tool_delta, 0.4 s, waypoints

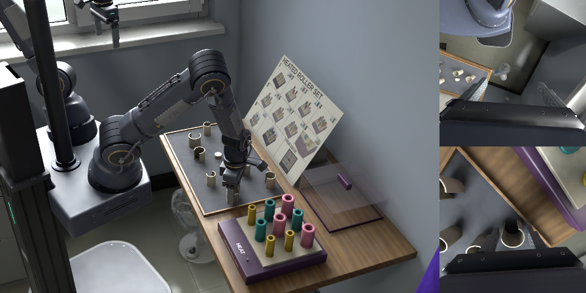R 67 1128 1243, 0 100 0, -30 0 -95, 58. L -368 791 1654, 0 100 0, -62 0 78, 110. Base. Camera 1161, 1 60 80, 100 -2 0

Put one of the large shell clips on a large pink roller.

R500500504500500500478 L500500500 B500500500
